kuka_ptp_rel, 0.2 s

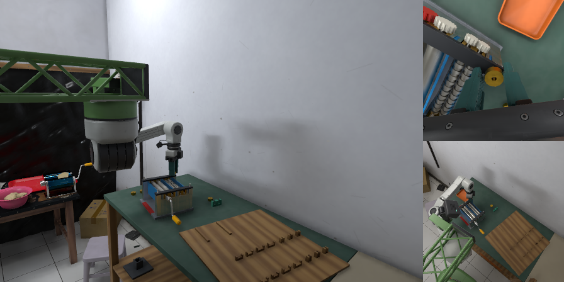R joints -75 78 77 83 -76 -101 56, 779 286 133, 0 0 -100, 88 48 0, 31. Torso joints 353. Base. Camera -2 -701 569, 72 67 -21, 69 -73 4

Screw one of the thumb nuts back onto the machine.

PTP_REL {A1 -0.03, A2 -0.05, A3 0.08, A4 0.10, A5 0.04, A6 0.28, A7 -22.93}
